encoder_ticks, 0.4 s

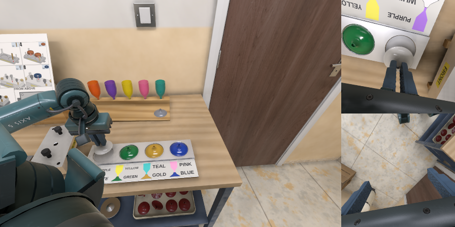R joints -24 134 51 102 -47 97 -137, 378 -247 333, 0 0 -100, 0 100 0, 110. L joints 116 117 -113 138 -105 95 -119, 246 440 62, 11 10 -99, -63 77 1, 9. Torso joints 361. Base. Head 35 38. Camera 100 49 452, 65 45 -61, 57 -82 0
1781,3577,2631,3207,1517,3153,493,110,3370,3380,762,3613,852,3131,689,9,361,0,0,2048,2441,2479

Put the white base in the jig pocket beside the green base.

1781,3577,2631,3207,1518,3153,493,110,3366,3384,762,3620,853,3131,692,8,361,0,0,2048,2440,2479
